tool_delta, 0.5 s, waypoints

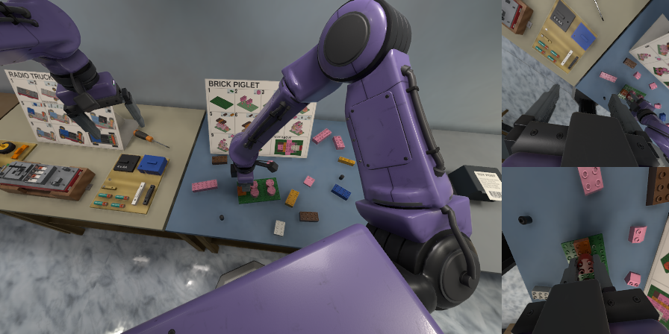R -18 629 329, 0 100 0, -6 0 100, 30. L -329 354 346, 0 100 0, 92 0 38, 94. Base. Camera 694, 0 84 54, 100 0 0

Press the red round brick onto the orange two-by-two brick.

R518498506500501493490 L500501500 B500500500
